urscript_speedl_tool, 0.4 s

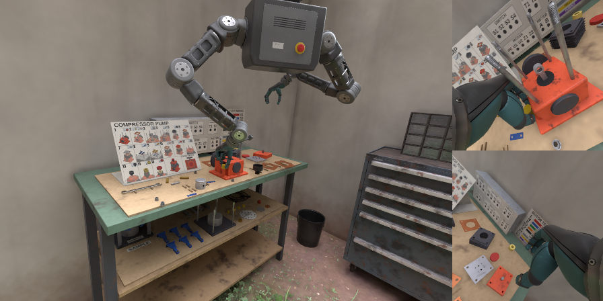R 315 21 1517, 0 100 -1, -88 0 48, 60, tips 15 9 124, 21 84 126, 4 85 125, -12 85 122. L 11 346 1082, -1 100 -1, 68 0 -73, 9, tips 15 -30 124, 17 -63 125, 6 -45 62, -10 -43 55. Base. Camera 425, 2 24 97, 100 -6 0

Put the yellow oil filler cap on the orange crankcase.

speedl(in_tool([0.000, 0.000, 0.000, 0.00, 0.00, 0.00]), a=5) # right
rq_move(96) # right
set_thumb([0.000, 0.000, 0.000]) # right
set_index([0.000, 0.000, 0.000]) # right
set_middle([0.000, 0.000, 0.000]) # right
set_ring([0.000, 0.000, 0.000]) # right
speedl(in_tool([0.000, 0.000, 0.000, 0.00, 0.00, 0.00]), a=5) # left
rq_move(215) # left
set_thumb([0.000, 0.013, 0.001]) # left
set_index([-0.002, -0.011, 0.001]) # left
set_middle([0.000, 0.001, 0.005]) # left
set_ring([0.000, 0.003, 0.005]) # left
set_base([0.000, 0.000, 0.000])
